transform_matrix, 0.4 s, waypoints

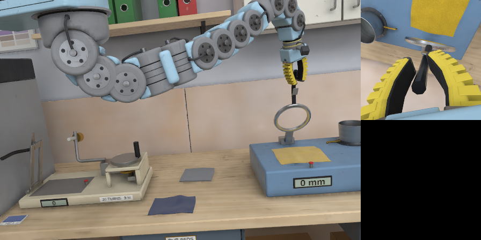R 681 510 389, 13 22 -97, -82 -53 -23, 21. Base. Camera 506 -645 517, -24 95 -21, 97 22 -11
matrix: 0.560 -0.819 0.125 0.681 -0.820 -0.527 0.222 0.510 -0.116 -0.227 -0.967 0.389; gripper: 0.021
base: 0.000 0.000 0.000

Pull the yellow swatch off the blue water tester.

matrix: 0.557 -0.821 0.123 0.687 -0.821 -0.523 0.229 0.501 -0.124 -0.228 -0.966 0.392; gripper: 0.052
